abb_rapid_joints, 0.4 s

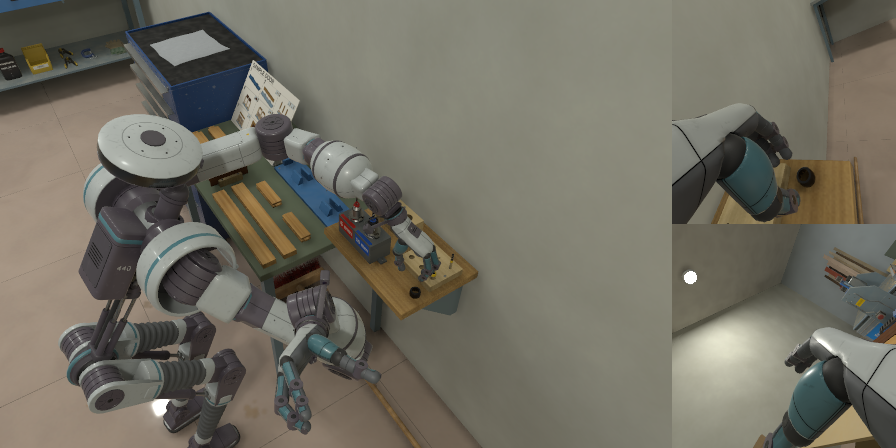R joints 77 33 61 139 -54 -59 67, 109 -775 450, 2 -99 16, -97 2 23, 119, tips 21 -14 152, 30 130 154, 6 130 154. L joints 132 -10 -88 78 79 -59 29, 639 -462 89, 0 0 -100, -44 90 0, 43, tips 22 -26 153, 34 -90 155, 9 -90 154. Torso joints 276. Camera -142 -1095 1217, 45 57 -69, 78 -63 -1
T_ROB_R: MoveAbsJ [77.0,32.7,61.1,139.1,-54.0,-59.1,67.2], vmax, fine, tool0;
T_ROB_R: g_MoveTo 119.0;
T_ROB_R: Set_thumb [21.4,-13.7,151.9];
T_ROB_R: Set_index [29.9,129.7,153.6];
T_ROB_R: Set_middle [5.8,130.4,154.5];
T_ROB_L: MoveAbsJ [132.5,-10.2,-87.8,78.1,79.2,-59.1,28.7], vmax, fine, tool0;
T_ROB_L: g_MoveTo 43.3;
T_ROB_L: Set_thumb [21.7,-26.2,153.1];
T_ROB_L: Set_index [34.1,-90.0,154.8];
T_ROB_L: Set_middle [9.0,-89.9,154.4];
Set_torso [276.4];

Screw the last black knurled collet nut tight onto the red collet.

T_ROB_R: MoveAbsJ [76.9,32.7,61.1,139.2,-54.0,-59.0,67.3], vmax, fine, tool0;
T_ROB_R: Set_thumb [21.2,-13.5,151.9];
T_ROB_R: Set_index [30.0,129.5,153.6];
T_ROB_R: Set_middle [5.7,130.2,154.5];
T_ROB_L: MoveAbsJ [129.9,-12.6,-88.3,73.6,82.6,-56.1,17.9], vmax, fine, tool0;
T_ROB_L: g_MoveTo 43.6;
T_ROB_L: Set_thumb [21.6,-26.4,153.1];
T_ROB_L: Set_middle [9.1,-89.8,154.4];
